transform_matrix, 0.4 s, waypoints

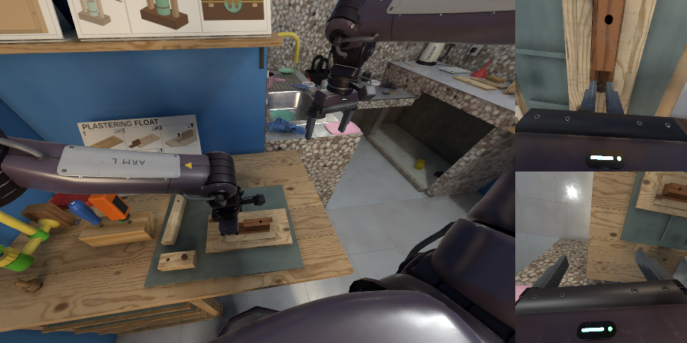R 484 -378 303, 0 0 -100, 0 100 0, 110. L 408 -46 67, 10 -3 -99, -96 24 -11, 14. Base. Camera 132 -30 587, 66 -24 -71, -34 -94 0
right matrix: -1.000 0.000 -0.003 0.484 0.000 1.000 0.002 -0.378 0.003 0.002 -1.000 0.303; gripper: 0.110
left matrix: -0.246 -0.964 0.104 0.408 -0.969 0.244 -0.033 -0.046 0.007 -0.109 -0.994 0.067; gripper: 0.014
base: 0.000 0.000 0.000

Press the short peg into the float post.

right matrix: -1.000 0.000 -0.001 0.484 0.000 1.000 0.001 -0.379 0.001 0.001 -1.000 0.303
left matrix: -0.247 -0.964 0.100 0.409 -0.969 0.245 -0.033 -0.047 0.007 -0.105 -0.994 0.057; gripper: 0.000
